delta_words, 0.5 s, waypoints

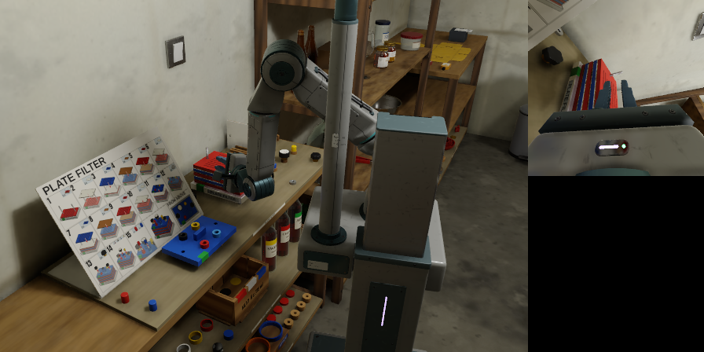R -136 683 1330, -54 12 83, 14 -96 23, 18. Base. Camera 833, 0 48 88, 100 0 0

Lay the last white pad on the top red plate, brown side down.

R right 41 up 48 away 76 tipnear 20 ccw 7 tipleft 15 B500500500
